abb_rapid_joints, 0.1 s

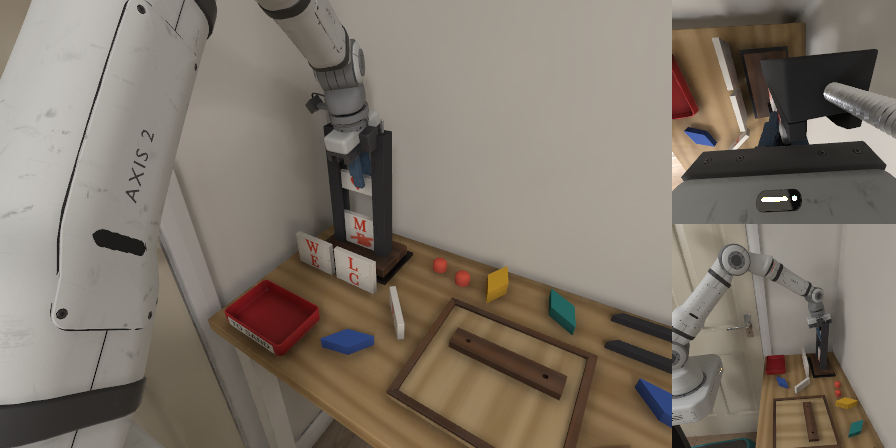R joints -16 40 84 -6 45 -64, 695 163 197, 21 -2 -98, 97 -10 21, 15. Torso joints 536. Base. Camera 113 -180 526, 68 49 -54, 54 -84 -8
MoveAbsJ [-15.8,39.6,84.3,-6.2,44.9,-64.3], vmax, fine, tool0;
g_MoveTo 14.7;
Set_torso [535.7];
Set_base [0.0,0.0,0.0];

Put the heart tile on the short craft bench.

MoveAbsJ [-15.1,42.1,78.2,-3.0,53.7,-67.4], vmax, fine, tool0;
g_MoveTo 12.4;
Set_base [0.1,0.0,0.0];
